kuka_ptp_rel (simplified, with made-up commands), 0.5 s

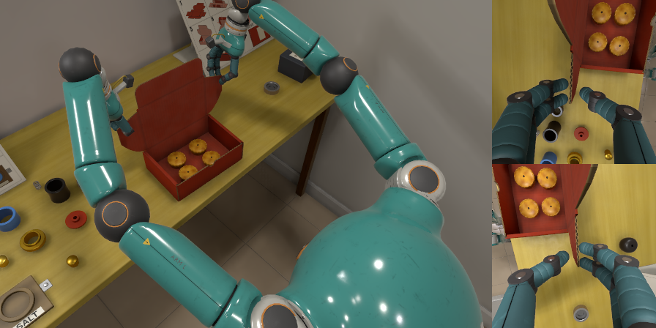R joints 127 47 -59 43 -85 102 -149, 678 -156 200, 12 27 -96, 99 -5 11, 12, tips 0 -15 146, 12 14 147, -12 14 147. L joints 126 47 -56 44 -88 103 -148, 678 159 199, 13 -25 -96, -99 -5 -12, 15, tips 0 16 145, 12 -15 146, -12 -15 146. Torso joints 365. Base. Camera 10 410 883, 43 -46 -78, -68 -73 5

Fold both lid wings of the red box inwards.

R: PTP_REL {A1 0.01, A2 -0.02, A3 -0.01, A4 -0.05, A5 0.00, A6 0.00, A7 -0.03}
R: GRIP(0.0)
R: SET_thumb({thumb_x 0.0, thumb_y 7.0, thumb_z 0.0})
R: SET_index({index_x 0.0, index_y -6.7, index_z 0.1})
R: SET_middle({middle_x 0.0, middle_y -7.4, middle_z 0.1})
L: GRIP(0.4)
L: SET_thumb({thumb_x 0.0, thumb_y -5.6, thumb_z 0.0})
L: SET_index({index_x 0.0, index_y 4.1, index_z 0.0})
L: SET_middle({middle_x 0.0, middle_y 5.3, middle_z 0.0})
